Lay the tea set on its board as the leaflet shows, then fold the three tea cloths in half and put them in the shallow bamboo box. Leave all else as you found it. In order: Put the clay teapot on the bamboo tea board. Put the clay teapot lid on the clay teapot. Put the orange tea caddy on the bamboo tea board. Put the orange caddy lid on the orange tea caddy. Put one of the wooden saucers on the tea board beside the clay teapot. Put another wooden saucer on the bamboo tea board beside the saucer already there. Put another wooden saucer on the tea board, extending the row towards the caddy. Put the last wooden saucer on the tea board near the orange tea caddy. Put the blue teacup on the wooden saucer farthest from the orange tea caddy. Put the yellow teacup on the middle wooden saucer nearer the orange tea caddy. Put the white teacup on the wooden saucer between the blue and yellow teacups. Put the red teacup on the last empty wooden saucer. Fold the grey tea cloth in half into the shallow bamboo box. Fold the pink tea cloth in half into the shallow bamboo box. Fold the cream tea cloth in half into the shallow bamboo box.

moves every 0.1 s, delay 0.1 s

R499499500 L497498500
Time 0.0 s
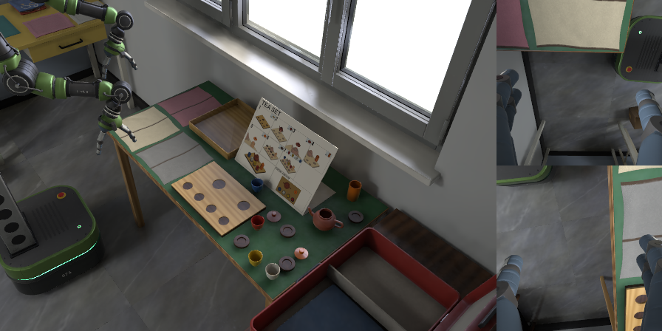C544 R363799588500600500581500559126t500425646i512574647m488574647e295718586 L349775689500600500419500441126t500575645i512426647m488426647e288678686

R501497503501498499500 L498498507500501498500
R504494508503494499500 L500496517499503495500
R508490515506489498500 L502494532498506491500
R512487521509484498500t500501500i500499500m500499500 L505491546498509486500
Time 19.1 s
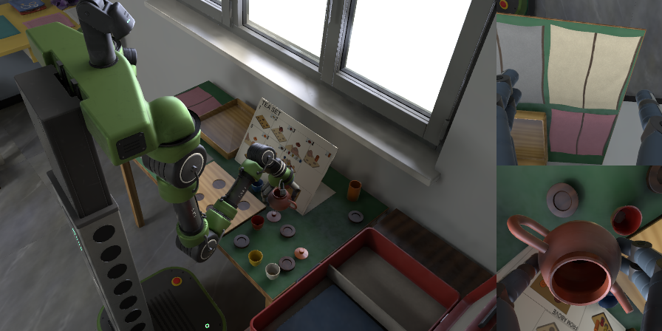C544 R520805522500600500401500488076t500452645i512546646m488547646e456782455 L366782646500600500435500576126t500575645i512426647m488426647e383778565

R454501535500504501500
R455502537500504500500
R455502537500504500500
R455502537501505500500
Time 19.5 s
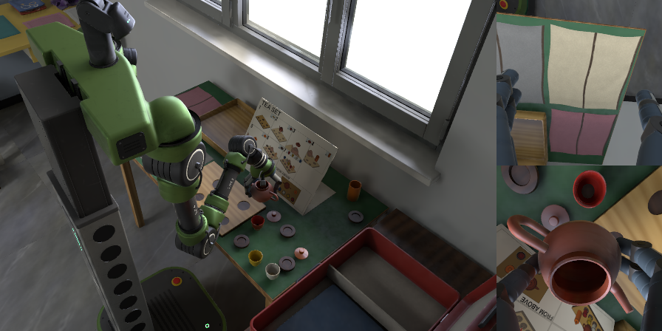C544 R505806534501600499400501493076t500452645i512546646m488547646e455782459 L366782646500600500435500576126t500575645i512426647m488426647e383778565

R455502537501505501500
R456501537501505501500
R455501537500505501500
R456501537500505500500
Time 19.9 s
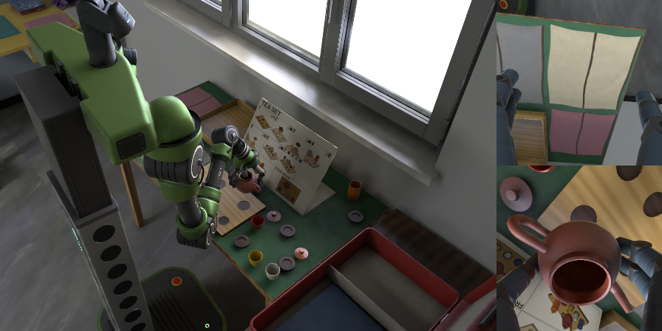C544 R490807546500600500400500499076t500452645i512546646m488547646e455781467 L366782646500600500435500576126t500575645i512426647m488426647e383778565

R455502537500505500500
R455502537500505500500
R456505537501505501500
R458509535501505501500
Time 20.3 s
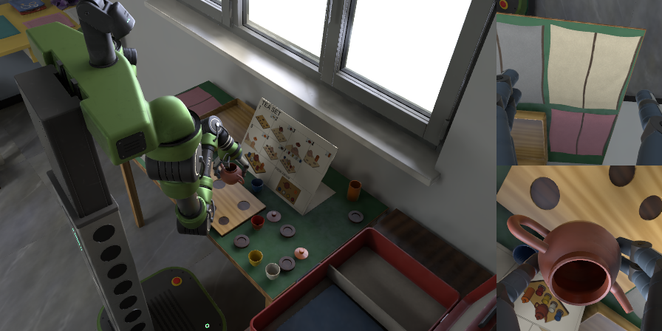C544 R475808558501600499400501505076t500452645i512546646m488547646e452778477 L366782646500600500435500576126t500575645i512426647m488426647e383778565

R466522528
R476532519
R487533509
R494526503
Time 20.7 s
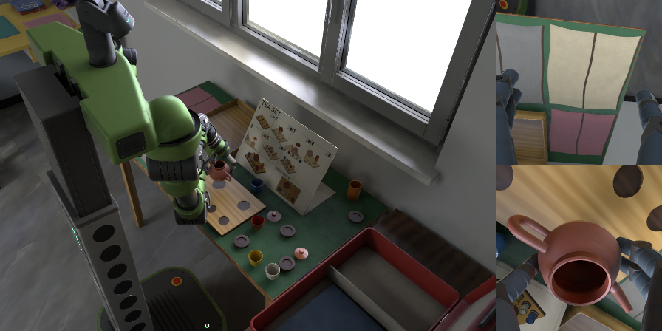C544 R466817566500600499400500508076t500453645i512546646m488547646e450776483 L366782646500600500435500576126t500575645i512426647m488426647e384778565

R498515500
hold
hold
hold
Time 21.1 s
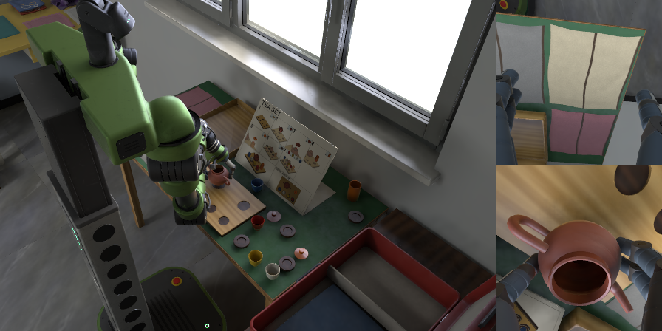C544 R466821567500600500400500508076t500452645i512546646m488547646e450776482 L366782646500600500435500576126t500575645i512426647m488426647e384778565

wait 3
R500498499
hold
hold
R500500499
R500502498
R501503498500501500500
R501504497
